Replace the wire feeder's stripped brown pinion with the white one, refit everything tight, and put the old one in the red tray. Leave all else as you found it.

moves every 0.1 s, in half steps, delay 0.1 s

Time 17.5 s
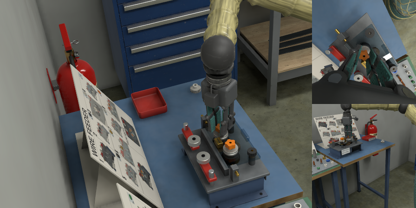C537 R521713501500600500582500442024e549665618

hold
R500502500500542500512e502496499
R500502500500586500500
R500500500500604500500e510478497
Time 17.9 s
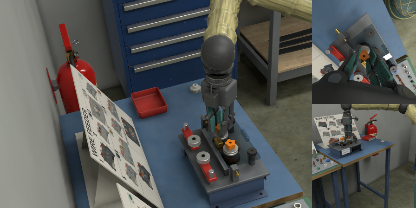C537 R521713501500600500575500434025e549664618

R502496499500604500500
R502498499500604500500e511476496
R499498498500604500500
R501500498500606500500e513474496
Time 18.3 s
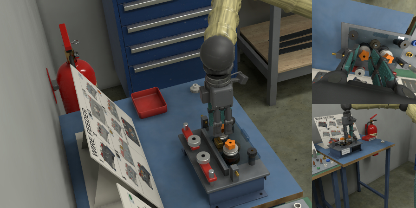C537 R521713502500600500508500400036e551659618

R502498499500606500500
R500500500500606500500e517470495
R500498500500608500500
R502500499500610500500e519468492
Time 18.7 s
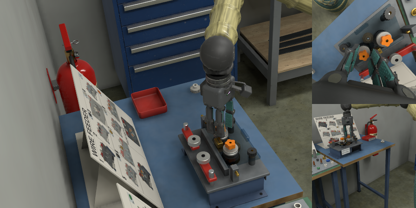C537 R521713501500600500434500425036e555653617

R502498499501610502500
R500500500500608500500e520466492
R500498500500608500500
R500498500500608500500e524464489
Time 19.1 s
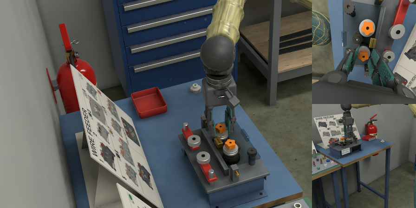C537 R521714501500600500400500497036e559645615

R502498499500610500500
R502498499500608500500e526462484
R502498499500610500500
R502500499500610500500e531460480
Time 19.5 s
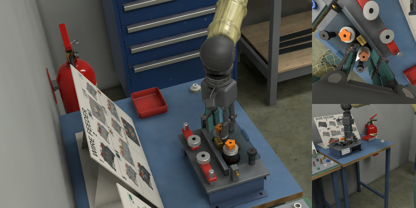C537 R521714502500600500429500571036e565637612

R500498500500614500500
R500500500500612500500e537458472
R502498499500614500500
R502498499500616500500e545458463
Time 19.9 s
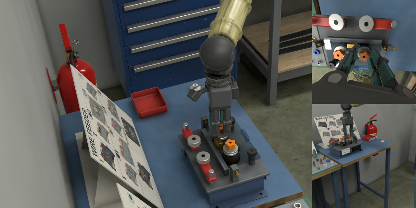C537 R521714502500600500505500600036e572628607

R502498499501606502464
R500500500501530502500e510490491
R500498500500438500500
R500498500499392498500e454544539
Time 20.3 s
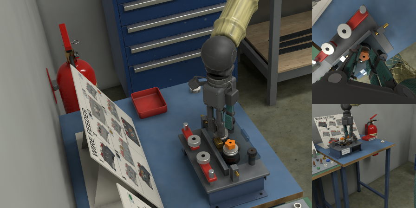C537 R521714502499600501562500578024e580621601

R500498500500384500500
R499498498500382500500e454550535
R499498498500382500500
R499498498500386500500e460546527
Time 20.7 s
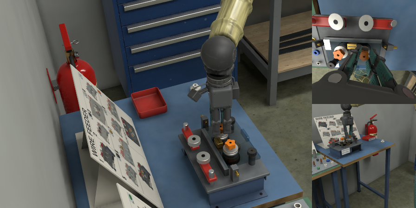C537 R521714502500600501485499599024e570630608

R499498498500388500500
R499498498500390500500e469544520
R499498498500390500500
R499498498500390500500e471542515
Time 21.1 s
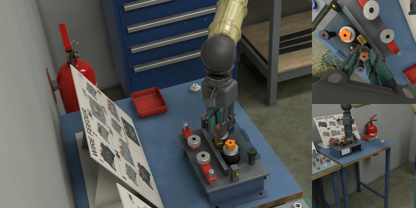C537 R521714502500600501417499555023e563639613

R499498498500388500500
R499498498499388498500e474540512
R499498498499390498500
R499498498500390500500e478538509
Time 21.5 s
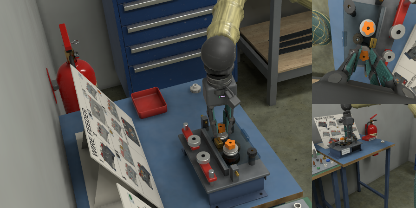C537 R521714502499600501403500476023e558647616

R499498498500390500500
R499498498499392498500e481536506
R499498498500392500500
R499498498500392500500e484532503
